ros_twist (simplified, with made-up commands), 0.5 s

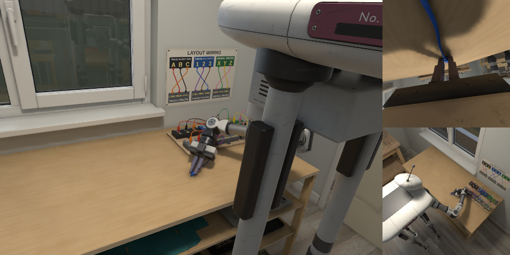R 614 -30 15, -41 65 -64, -85 -53 0, 11. Base. Camera -133 454 616, 78 -47 -41, -49 -87 7

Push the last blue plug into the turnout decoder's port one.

twist: {linear: {x: 0.013, y: -0.010, z: 0.048}, angular: {x: -0.08, y: -0.05, z: 0.00}}
gripper: {position: 0.000}
cmd_vel: {linear: {x: 0.000, y: 0.000}, angular: {z: 0.000}}
